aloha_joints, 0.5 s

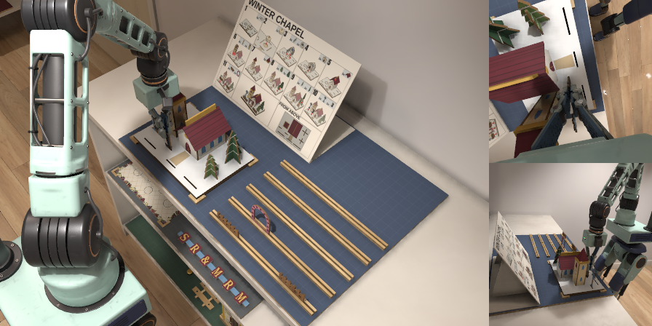R joints -48 39 -13 102 12 40 119, 420 311 910, 0 0 -100, -100 0 0, 3. Torso joints 399. Base. Camera -45 -543 1914, 42 48 -77, 75 -66 0
[-0.843, 0.674, -0.221, 1.784, 0.209, 0.706, 2.082, 0.02, 0.399, 0.000, 0.000, 0.000]

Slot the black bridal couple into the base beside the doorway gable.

[-0.840, 0.699, -0.214, 1.785, 0.216, 0.680, 2.077, 0.00, 0.399, 0.000, 0.000, 0.000]
